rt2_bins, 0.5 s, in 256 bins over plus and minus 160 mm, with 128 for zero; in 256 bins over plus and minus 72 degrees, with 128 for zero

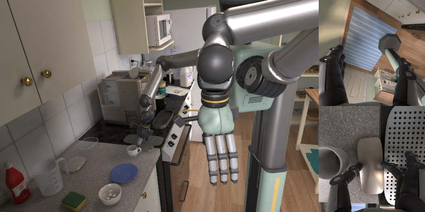R 568 -252 24, 32 -10 -94, -28 -96 0, 44, tips 0 -32 145, 23 83 143, 0 30 147, -23 83 143. L 324 464 443, 0 0 -100, 0 -100 0, 126, tips 0 76 145, 23 -74 147, 0 -74 147, -23 -74 147. Base. Camera 462 898 790, -3 -91 -41, -99 7 -9

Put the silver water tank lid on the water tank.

0 128 129 176 128 128 128 196 128 128 128 128 125 129 128 128 128 128 127 128 128 128 128 128 128 128 0 128 128 128 128 128 128 128 128 128 128 128 128 128 128 128
